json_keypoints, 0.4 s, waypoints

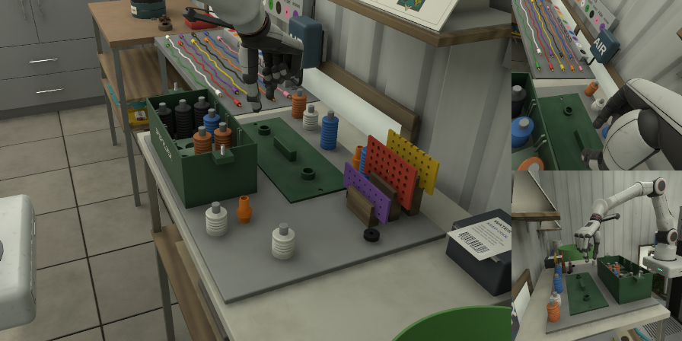R 691 189 175, 4 4 -100, 74 67 6, 24, tips 21 35 176, 21 98 178, 9 61 105, -14 57 94, -30 56 84. Base. Camera 321 -763 612, 30 80 -52, 94 -35 0
{"arm": {"points": [686.7, 183.5, 294.7, 675.0, 173.9, 173.6, 707.3, 203.4, 176.1], "thumb": [21.1, 34.8, 176.5], "index": [21.1, 98.5, 178.4], "middle": [9.3, 61.3, 104.9], "ring": [-14.0, 57.3, 93.9], "little": [-30.3, 55.5, 84.3]}, "base": [0.0, 0.0, 0.000]}

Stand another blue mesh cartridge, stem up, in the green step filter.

{"arm": {"points": [777.8, 191.1, 280.5, 769.6, 187.6, 158.9, 811.2, 199.6, 163.5], "thumb": [21.0, 34.2, 176.5], "index": [21.0, 97.9, 178.3], "middle": [9.2, 61.1, 104.9], "ring": [-14.0, 57.3, 93.4], "little": [-30.5, 56.0, 84.1]}, "base": [-0.1, 0.0, 0.000]}
